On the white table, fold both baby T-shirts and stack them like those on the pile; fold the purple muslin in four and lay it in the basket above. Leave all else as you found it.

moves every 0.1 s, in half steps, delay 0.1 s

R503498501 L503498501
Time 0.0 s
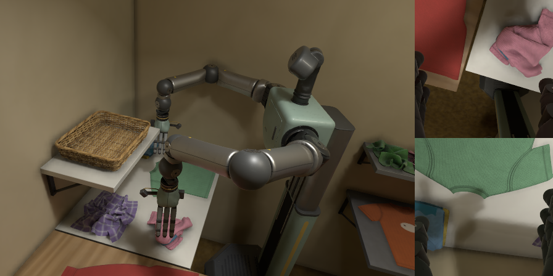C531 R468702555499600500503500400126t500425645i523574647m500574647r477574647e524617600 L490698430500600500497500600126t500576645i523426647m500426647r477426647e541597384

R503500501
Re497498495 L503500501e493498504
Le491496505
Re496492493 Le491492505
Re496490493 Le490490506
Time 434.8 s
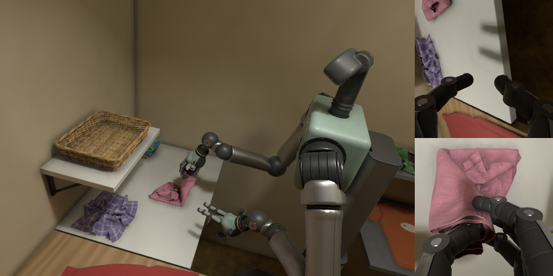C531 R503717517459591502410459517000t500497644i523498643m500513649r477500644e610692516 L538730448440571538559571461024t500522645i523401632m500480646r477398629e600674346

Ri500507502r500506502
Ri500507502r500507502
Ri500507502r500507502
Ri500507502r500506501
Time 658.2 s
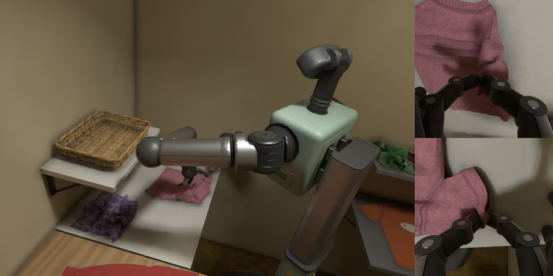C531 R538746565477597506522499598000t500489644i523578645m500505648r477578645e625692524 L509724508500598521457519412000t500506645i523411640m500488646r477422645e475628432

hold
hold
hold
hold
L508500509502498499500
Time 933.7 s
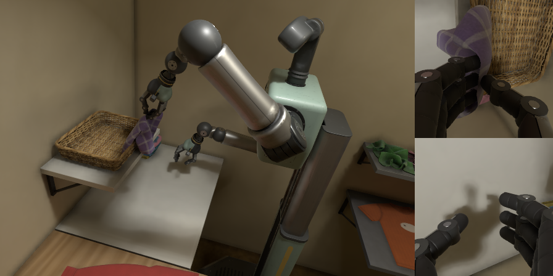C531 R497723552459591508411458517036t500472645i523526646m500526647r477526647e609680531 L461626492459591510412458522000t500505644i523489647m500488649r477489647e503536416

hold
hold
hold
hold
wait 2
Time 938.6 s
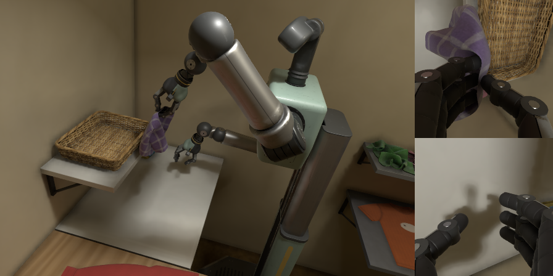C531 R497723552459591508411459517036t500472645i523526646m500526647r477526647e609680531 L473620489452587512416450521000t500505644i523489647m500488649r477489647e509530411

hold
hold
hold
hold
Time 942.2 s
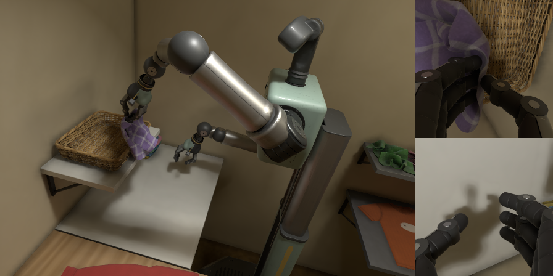C531 R497723552459591508411458517036t500472645i523526646m500526647r477526647e609680531 L441633495457590511413456522000t500505644i523489647m500488649r477489647e497544420

L483514503499500498500
L484514505
L487514505
L486514504500500500500
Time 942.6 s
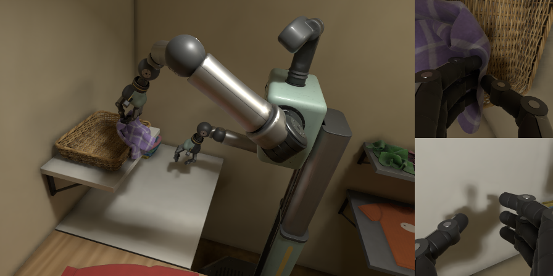C531 R497723552459591508411458517036t500472645i523526646m500526647r477526647e609680531 L437636495458590511412457522000t500505644i523489647m500488649r477489647e495546423

L485514502499500498500
L485514502
L486514504502500499500e495510515
L486514504502500499500
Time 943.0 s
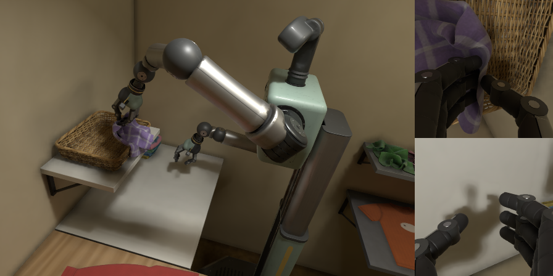C531 R497723552459591508411458517036t500472645i523526646m500526647r477526647e609680531 L433639496459591510412458522000t500505644i523489647m500488649r477489647e494549425

L488512503499500498500
L488512503499500498500
L494508501
hold
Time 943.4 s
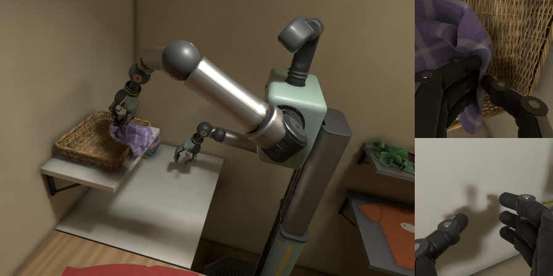C531 R497723552459591508411458517036t500472645i523526646m500526647r477526647e609680531 L430643497461591510411459522000t500505644i523489647m500488649r477489647e493551428

hold
hold
hold
L502498499
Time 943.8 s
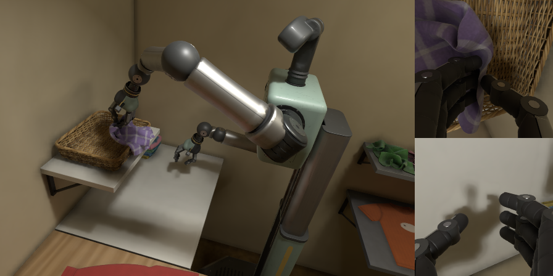C531 R497723552459591508411458517036t500472645i523526646m500526647r477526647e609680531 L430643497461591510411459522000t500505644i523489647m500488649r477489647e493552428

hold
hold
hold
hold
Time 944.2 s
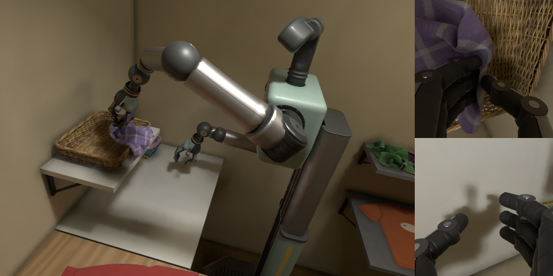C531 R497723552459591508411458517036t500472645i523526646m500526647r477526647e609680531 L430643497461591510411459522000t500505644i523489647m500488649r477489647e492552428

hold
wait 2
L502500499
L497502499
L496504500
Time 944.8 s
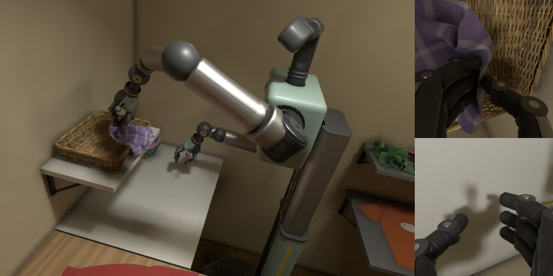C531 R497723552459591508411458517036t500472645i523526646m500526647r477526647e609680531 L430643497460591510411459522000t500505644i523489647m500488649r477489647e492552428

L494506501
L494506501499500498500
L493506500
L495506499
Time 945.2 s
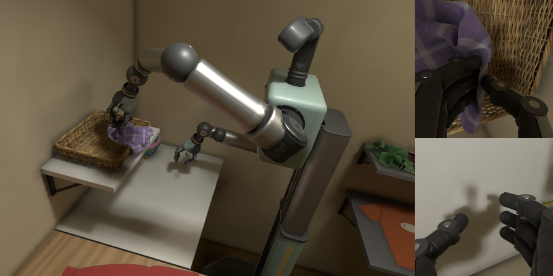C531 R497723552459591508411458517036t500472645i523526646m500526647r477526647e609680531 L428644498461592510411460522000t500505644i523489647m500488649r477489647e492553430

L496506500
L494504501
L494506501
L496506500
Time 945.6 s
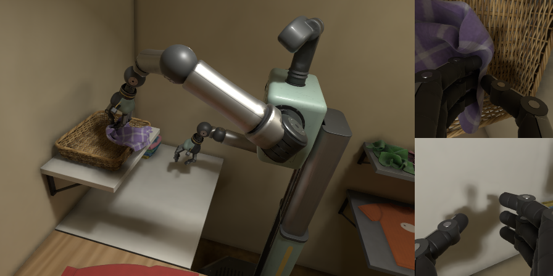C531 R497723552459591508411458517036t500472645i523526646m500526647r477526647e609680531 L426646498461592510411460522000t500505644i523489647m500488649r477489647e491555431

L496506500
L493506500
L493506500
L494506501501500497500
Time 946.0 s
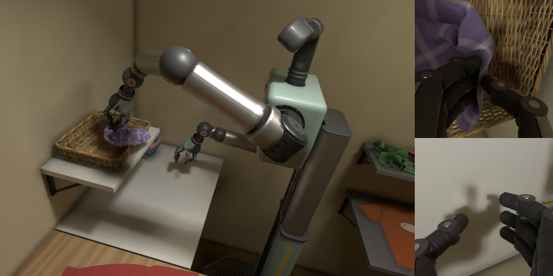C531 R497723552459591508411458517036t500472645i523526646m500526647r477526647e609680531 L424648499461592510411460522000t500505644i523489647m500488649r477489647e491556432

L496504500
L496504500
L494506501
L494506501
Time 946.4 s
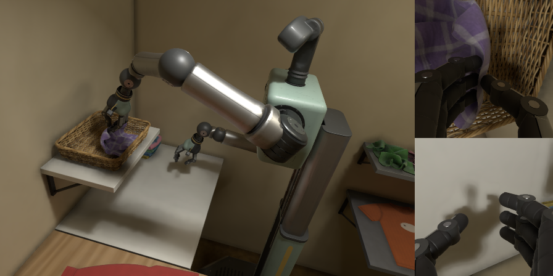C531 R497723552459591508411458517036t500472645i523526646m500526647r477526647e609680531 L422649499463592510411461522000t500505644i523489647m500488649r477489647e490558433

L494506501
L494504501
L496506500
L495506499
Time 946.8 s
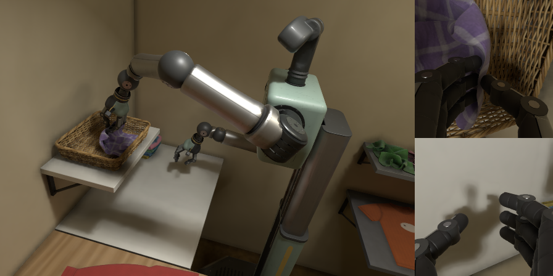C531 R497723552459591508411458517036t500472645i523526646m500526647r477526647e609680531 L420651500462592510411461522000t500505644i523489647m500488649r477489647e490560435

L495506499e494518506
L494504501499500498500e494522510
L494506501e495520512
L493506500e496516509
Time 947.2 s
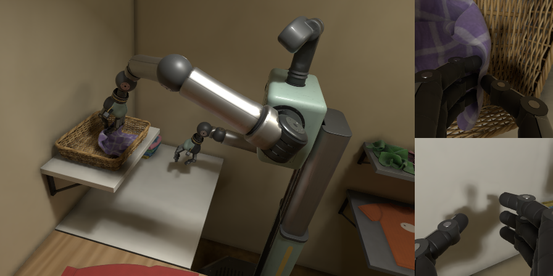C531 R497723552459591508411458517036t500472645i523526646m500526647r477526647e609680531 L418652500463592509410462522000t500505644i523489647m500488649r477489647e489563436

L495506499
L496504500
L494504501
L494506501
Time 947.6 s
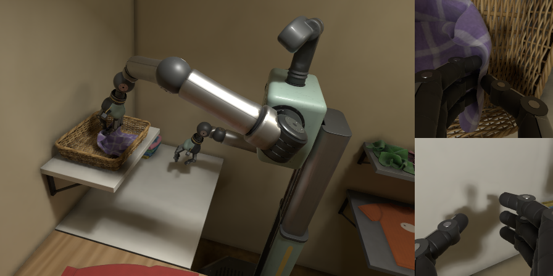C531 R497723552459591508411458517036t500472645i523526646m500526647r477526647e609680531 L417654501463593509410462523000t500505644i523489647m500488649r477489647e488565437

L496506500
L495506499
L493506500501500497500
L494504501
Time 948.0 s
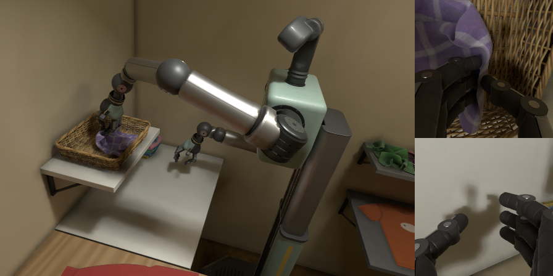C531 R497723552459591508411458517036t500472645i523526646m500526647r477526647e609680531 L415656501464593509410462523000t500505644i523489647m500488649r477489647e488567439

L494504501
L494504501
L494504501
L493504500
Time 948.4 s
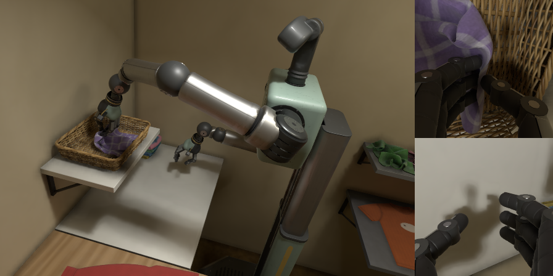C531 R497723552459591508411458517036t500472645i523526646m500526647r477526647e609680531 L413657502465593509410463523000t500505644i523489647m500488649r477489647e488569441

L495506499500500500500e496522514
L496506500e496524514
L494506501e497524515
L493504500500500500500
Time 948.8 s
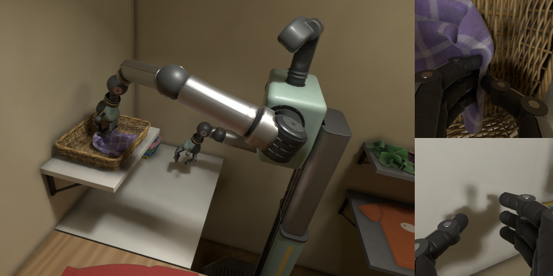C531 R497723552459591508411458517036t500472645i523526646m500526647r477526647e609680531 L411659502465593509410464523000t500505644i523489647m500488649r477489647e487572443

L496504500
L497504499
L499502498500500500500
hold
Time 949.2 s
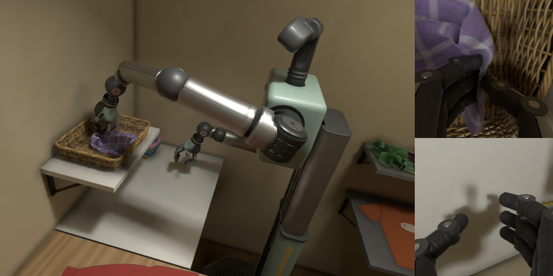C531 R497723553459591508411458517036t500472645i523526646m500526647r477526647e609680531 L409660502465593509410464523000t500505644i523489647m500488649r477489647e487574445

hold
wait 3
L499500498499500498500
L497504499
L498506501
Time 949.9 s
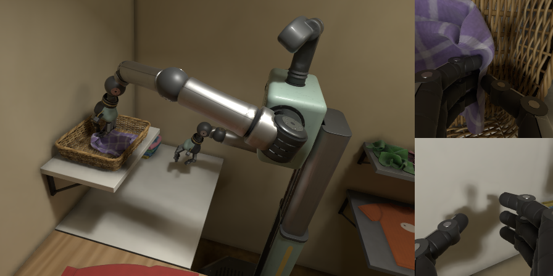C531 R497723552459591508411458517036t500472645i523526646m500526647r477526647e609680531 L409660502466593509409464523000t500505644i523489647m500488649r477489647e488575446

L497506499501500497500
L496506500
L496506500
L499504498
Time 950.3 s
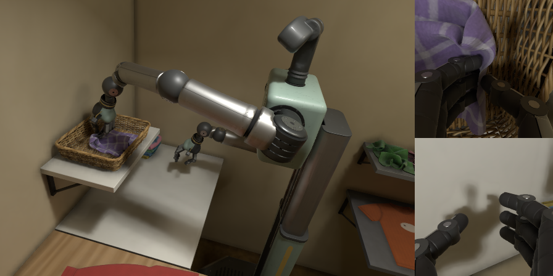C531 R497723552459591508411458517036t500472645i523526646m500526647r477526647e609680531 L407662503467594509409466523000t500505644i523489647m500488649r477489647e488578449

hold
hold
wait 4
L502500496
hold
